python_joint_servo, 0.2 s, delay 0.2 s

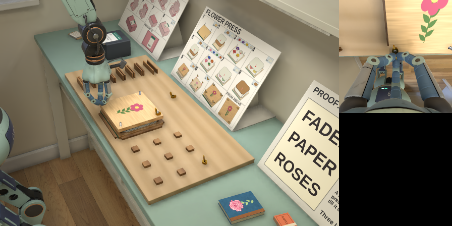R joints 0 22 129 -1 21 114, 360 0 880, 1 -1 -100, -39 -92 0, 0, tips 0 -7 146, 8 5 147, -6 5 146. Torso joints 283. Base. Camera 161 -1090 1632, 31 75 -59, 93 -36 3
arm.servo_j([-0.003, 0.381, 2.248, -0.015, 0.368, 1.992])
arm.gripper.move(0.000)
arm.move_thumb(0.000, -0.007, 0.146)
arm.move_index(0.008, 0.005, 0.147)
arm.move_middle(-0.006, 0.005, 0.146)
torso.move(0.283)
base.move(0.000, 0.000, 0.000)

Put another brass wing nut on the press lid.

arm.servo_j([-0.040, 0.393, 2.224, -0.047, 0.397, 2.841])
arm.move_index(0.008, 0.004, 0.146)
arm.move_middle(-0.006, 0.004, 0.145)
